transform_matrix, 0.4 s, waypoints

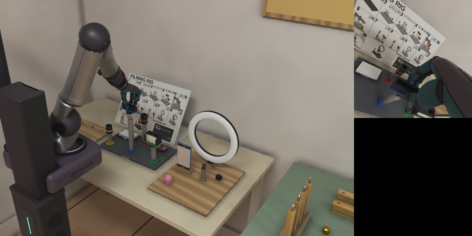R 463 50 1014, 1 3 -100, 100 -7 1, 11, tips 15 32 125, 24 57 126, 5 59 125, -10 43 56, -22 42 51. Base. Camera -679 -1016 1781, 72 50 -47, 58 -81 2
matrix: 0.074 0.997 0.014 0.463 0.997 -0.074 0.031 0.050 0.031 0.012 -0.999 1.014; gripper: 0.011; thumb: 0.015 0.032 0.125; index: 0.024 0.057 0.126; middle: 0.005 0.059 0.125; ring: -0.010 0.043 0.056; little: -0.022 0.042 0.051
base: 0.000 0.000 0.000

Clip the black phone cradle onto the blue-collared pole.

matrix: 0.060 0.998 0.018 0.464 0.998 -0.060 0.030 0.048 0.031 0.016 -0.999 1.009; gripper: 0.000; thumb: 0.021 0.064 0.111; index: 0.020 0.038 0.117; middle: 0.005 0.046 0.119; ring: -0.010 0.042 0.056; little: -0.021 0.042 0.051
